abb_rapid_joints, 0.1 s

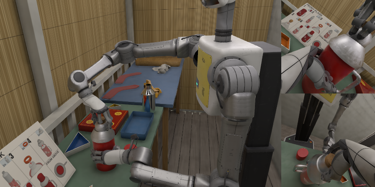R joints 84 30 -91 63 -46 79 75, 579 12 233, 0 0 -100, -81 59 0, 67, tips 12 9 134, 25 93 136, 7 93 136, -11 44 72. L joints -1 9 -17 98 -150 19 -124, 580 10 91, 43 -85 -31, -89 -45 0, 98, tips 10 5 133, 26 -110 133, 8 -109 136, -10 -109 132. Torso joints 778. Base. Camera 366 926 773, 3 -92 -39, -100 -1 -4
T_ROB_R: MoveAbsJ [83.5,30.0,-90.6,63.4,-46.0,78.9,74.8], vmax, fine, tool0;
T_ROB_R: g_MoveTo 67.3;
T_ROB_R: Set_thumb [11.8,9.1,134.0];
T_ROB_R: Set_index [25.5,92.5,135.5];
T_ROB_R: Set_middle [7.2,92.6,135.8];
T_ROB_R: Set_ring [-11.1,43.6,71.7];
T_ROB_L: MoveAbsJ [-1.3,9.1,-16.9,97.5,-149.8,18.8,-123.7], vmax, fine, tool0;
T_ROB_L: g_MoveTo 97.9;
T_ROB_L: Set_thumb [9.6,4.8,133.3];
T_ROB_L: Set_index [25.7,-109.9,133.0];
T_ROB_L: Set_middle [7.5,-108.8,136.3];
T_ROB_L: Set_ring [-10.1,-109.1,132.1];
Set_torso [777.7];
Set_base [0.0,0.0,0.0];

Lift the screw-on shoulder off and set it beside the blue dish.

T_ROB_R: MoveAbsJ [83.5,30.0,-90.5,63.4,-46.0,78.9,74.7], vmax, fine, tool0;
T_ROB_R: g_MoveTo 58.2;
T_ROB_R: Set_thumb [12.7,12.9,134.0];
T_ROB_R: Set_index [25.5,87.2,135.5];
T_ROB_R: Set_middle [7.2,87.4,135.8];
T_ROB_R: Set_ring [-11.1,43.6,71.8];
T_ROB_L: MoveAbsJ [-1.4,9.0,-16.8,97.7,-149.8,19.1,-123.6], vmax, fine, tool0;
T_ROB_L: g_MoveTo 83.3;
T_ROB_L: Set_thumb [-2.4,-24.1,133.3];
T_ROB_L: Set_index [25.7,-102.9,134.5];
T_ROB_L: Set_middle [6.9,-93.6,136.9];
T_ROB_L: Set_ring [-9.9,-99.8,133.9];
